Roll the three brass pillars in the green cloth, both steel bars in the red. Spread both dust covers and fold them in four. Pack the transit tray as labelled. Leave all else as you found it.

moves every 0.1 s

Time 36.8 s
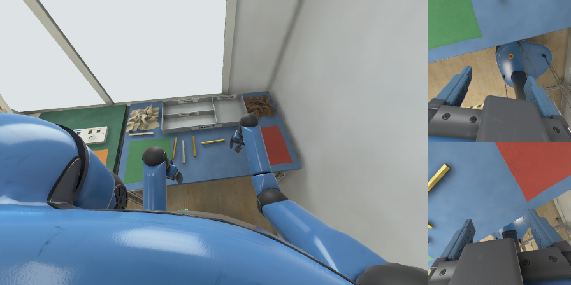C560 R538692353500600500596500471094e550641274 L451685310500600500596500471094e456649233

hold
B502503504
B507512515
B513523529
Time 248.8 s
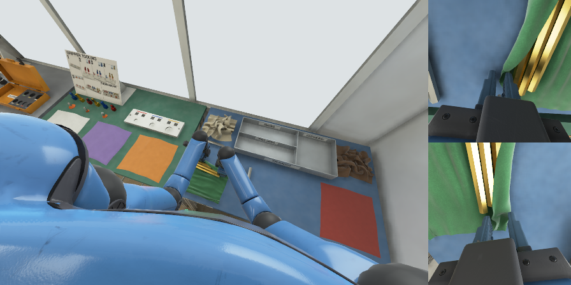C560 R515720330500600500532500595029e546648257 L485723353500600500457500410016e460652278

hold
R500499499500500500470 L500500499500500500484
hold
R500500500
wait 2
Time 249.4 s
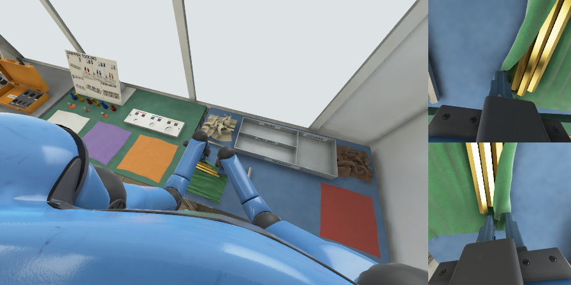C559 R515720330500600500532500595014e546648257 L486723353500600500457500410000e460652278

hold
hold
hold
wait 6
R500499500 L500498500
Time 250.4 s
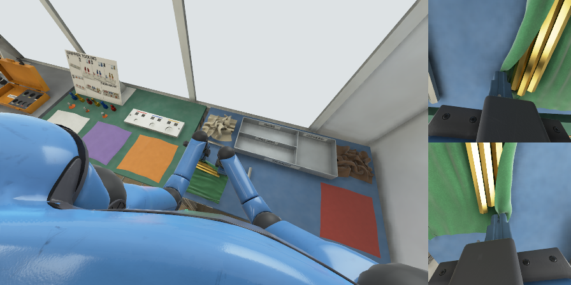C560 R515720330500600500532500595002e546648257 L486723353500600500457500410000e460652278

R501499502 L501496500500500500511
R502498503 L501494499
R502497505 L501492498500500500521
R502496506 L502491497
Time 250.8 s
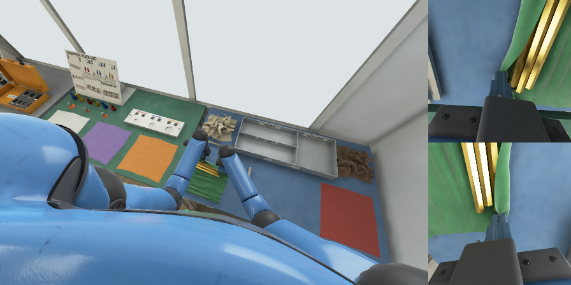C560 R516719332500600501532499595002e546648258 L486720352500600500457500410001e460652277

R503496506 L504491496500500500526
R504496507 L506493495
R503496507 L507496495500500500507
R503497507 L507497495
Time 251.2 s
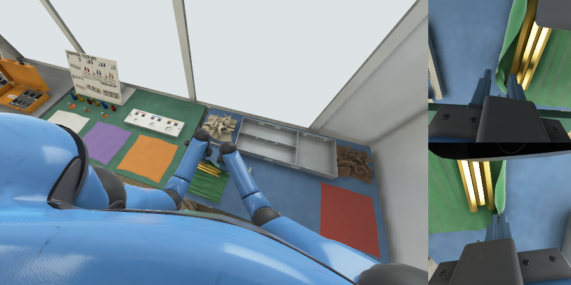C560 R517717335500600500532500595002e545647260 L489717350500600500457500410030e460652276

R502497506 L506498495
R501498504 L504499496
R501499502 L502499498
L501499499
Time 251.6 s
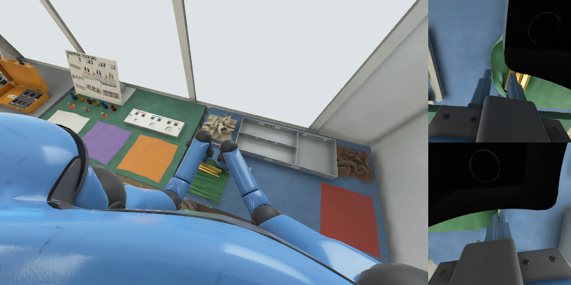C560 R518717336500600500532500595002e545646262 L490717349500600500457500410030e460652275

hold
hold
L498502503
L496505506500499500494
L494507508500498500500
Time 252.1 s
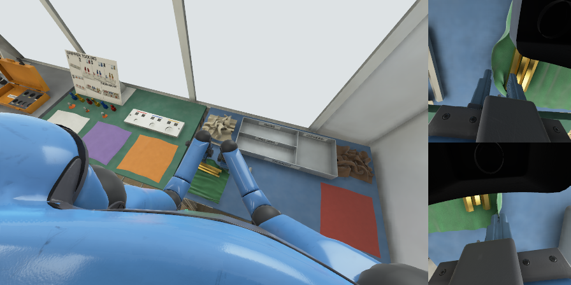C559 R518717336500600500532500595002e545646262 L489718350500600500457500410030e460652276

L494508508500498500500
L495509506500498500500
L496509504
L498508502
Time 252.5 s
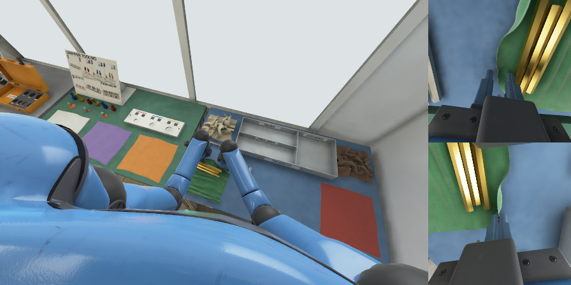C560 R518717336500600500532500595002e545646262 L487722353500600500460500408024e461651278

L500506501
L500504500
L500503500
hold
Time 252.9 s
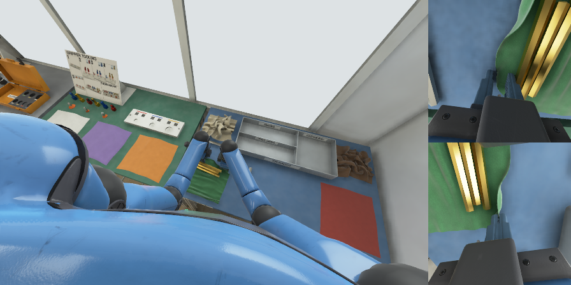C560 R518717336500600500532500595002e545646262 L487724353500600500460500408024e461651279

hold
hold
L499499499500500500494
L499500498500500500489
L499500498
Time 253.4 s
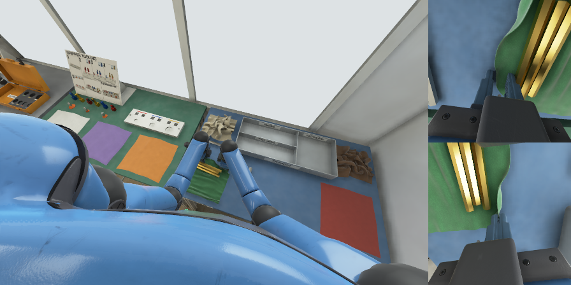C560 R518717336500600500532500595002e545646262 L487724353500600500460500408024e461651278

L499500498500500500485
L499500498
L499500498500500500476
L499500497
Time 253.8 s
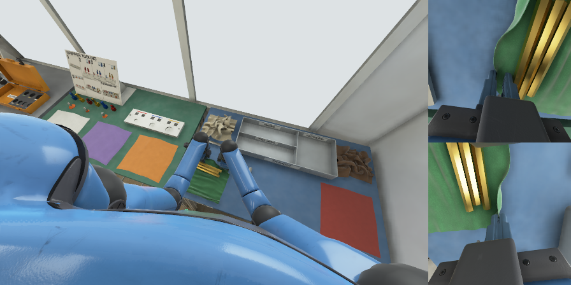C560 R518717336500600500532500595002e545646262 L486724352500600500460500408007e460652278

hold
L500500498
hold
hold
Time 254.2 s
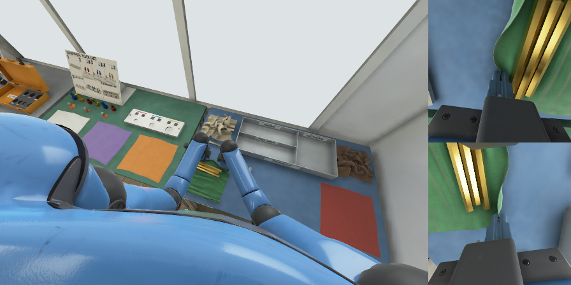C560 R518717336500600500532500595002e545646262 L486724351500600500460500408002e460652277

hold
hold
hold
hold
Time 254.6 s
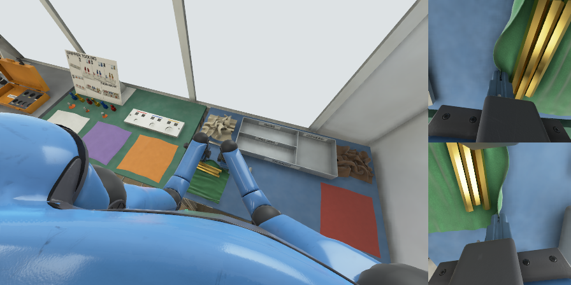C560 R518717336500600500532500595002e545646262 L486724351500600500460500408002e460652277

hold
hold
hold
L500499500
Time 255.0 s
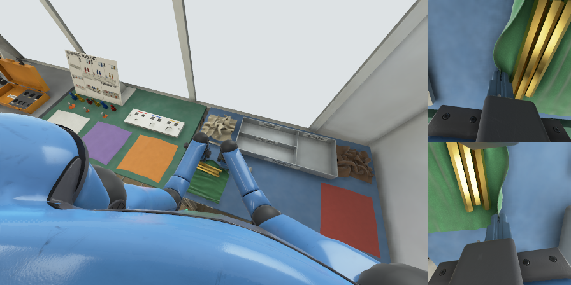C560 R518717336500600500532500595002e545646262 L486724351500600500460500408002e460652277

L500498500
R500499501 L500497500500499500500
R501499502 L500495501
R501499503 L500494501500498500500
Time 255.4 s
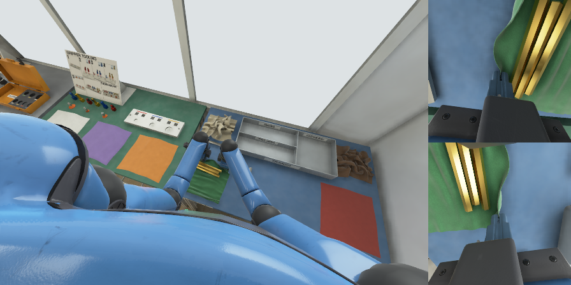C560 R518717337500600500532500595002e545646262 L486723352500600500461500408002e460652277

R501499503 L500493501
R501499504 L500492502500498500500
R502499504 L500492504500498500500
R502498505 L500493504500498500500
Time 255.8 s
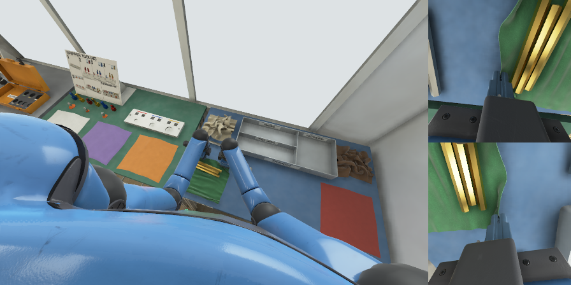C560 R519716339500600500532500595002e545646264 L486719353500600500464500407002e460652278

R502498506 L501493504500498500500
R502499508 L502494506500498500500
R503499508 L502495507
R503498509 L502496508500499500500
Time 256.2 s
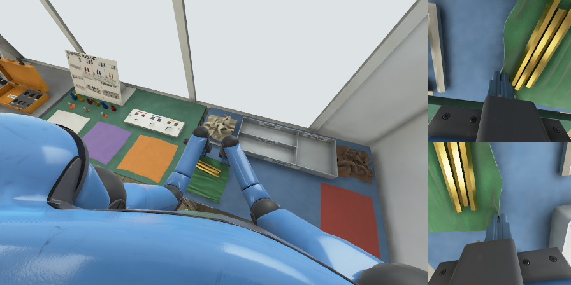C560 R520716342500600500532500595002e545644267 L487717356500600500466500406002e461651280

R503498508 L502497507
R503497508 L502497507500499500500
R503498507 L501497507
R502499506 L501498505501499500500
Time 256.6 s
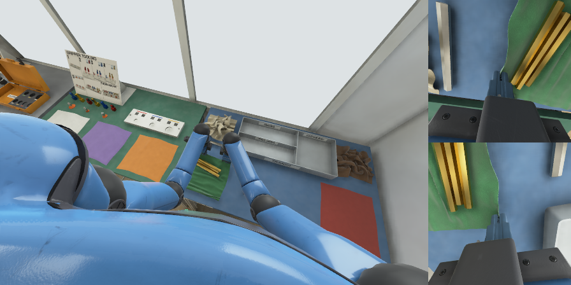C560 R521715345500600500532500595002e545643270 L488716358500600500467500406002e462650283

R501499505 L501498503
R501499504 L501498503500499500500
R501499502
hold
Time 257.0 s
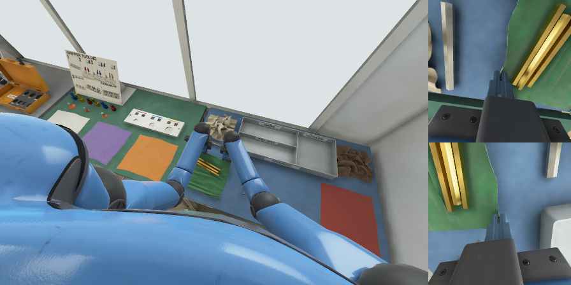C560 R522715347500600500532500595002e545642271 L488716359500600500468500405002e462650284

hold
hold
hold
hold
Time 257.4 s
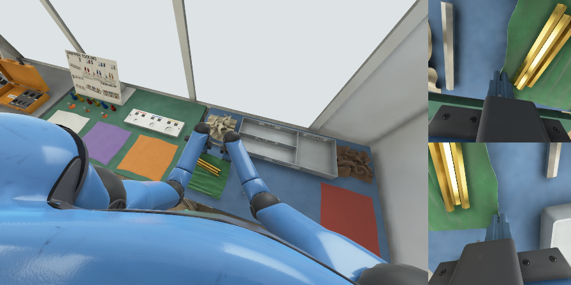C560 R522715347500600500532500595002e545642271 L488716359500600500468500405002e462650284

hold
hold
hold
R499499499 L500499499
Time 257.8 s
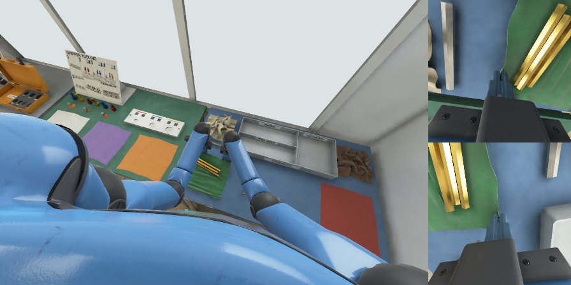C560 R522715347500600500532500595002e545642271 L488716359500600500468500405002e462650284

R499499498 L499498498
R499498496501500500500 L499497496501500499500
R498497494 L498497494
R498496493501500499500 L497496491502500499500
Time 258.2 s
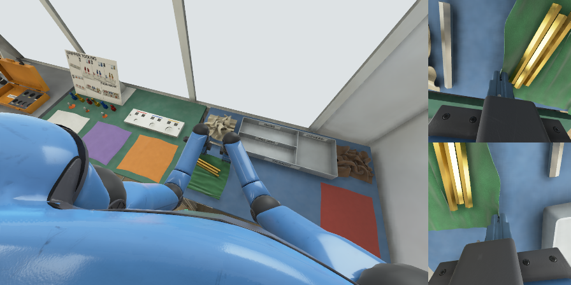C560 R521714345500600502532498595002e545643269 L487715357501600501468502405002e461651281

R498496491502500499500 L497495490
R497496490 L496495489502500500500
R497495490502500499500 L496494489502500500500
R497495490502500499500 L496495488502500499500
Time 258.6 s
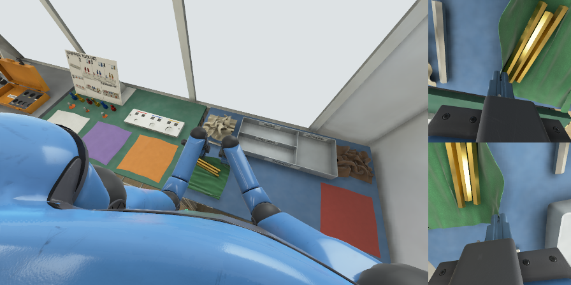C560 R520712341502600505532495595002e545646264 L486712353502600505468505405002e459652275

R496496490502500500500 L497495489
R496497490502500500500 L497496489502500499500
R497498490502500499500 L496497489
R497499490502500499500 L496498489502500500500
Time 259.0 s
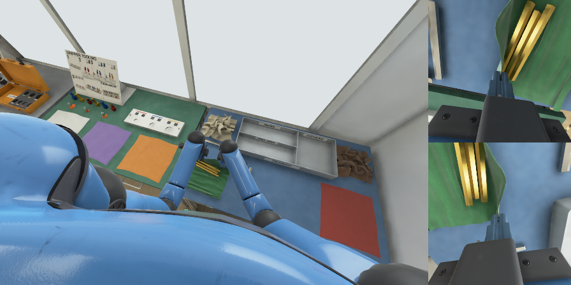C560 R518711336502600508532492595002e546648258 L484711348503600507468508406002e457653268

R497500490503500499500 L496499489503500499500
R497501491503500499500 L497501489503500499500
R496502490503500499500 L497502489503500499500
R496502490503500499500 L496502489503500499500
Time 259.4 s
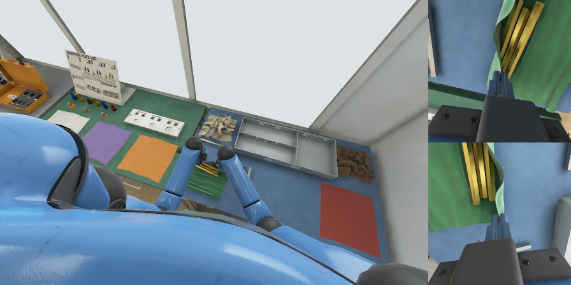C560 R517711332504599512531487594002e547650253 L483711343504599512468513406002e455653261

R497502490503500499500 L496501490504500499500
R497502490503500499500 L496501489504500499500
R497502490503500499500 L497502489503500499500
R497502490503500499500 L497502489503500499500
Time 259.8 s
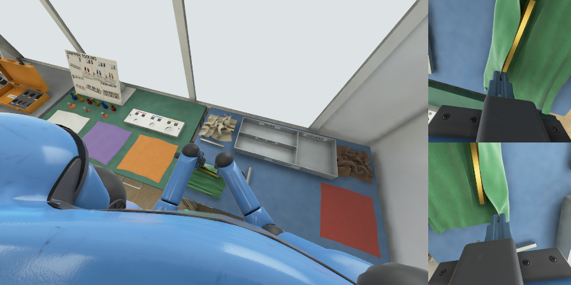C559 R515712328506598517531482593002e548651247 L481712339506598517468518407002e452653254

R497502491503500499500 L497502490503500499500
R497503491503500499500 L497503491503499499500
R497503492504500499500 L497504491503499499500
R497504492504500499500 L497504492503500499500
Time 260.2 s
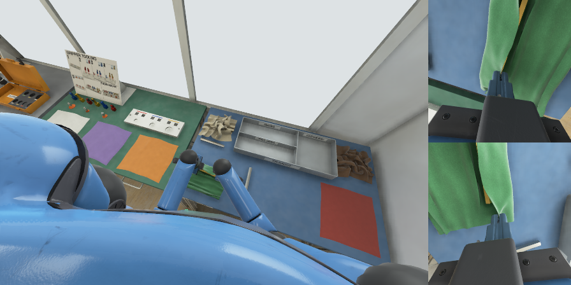C560 R514714324507597522531477592002e550652242 L480714334507597521469523408002e450652247

R497505493503500499500 L497505492503500499500
R498505493503500499500 L497505492504500498500
R498505493503500499500 L497505492504500498500
R498505493503500499500 L498505493503500499500
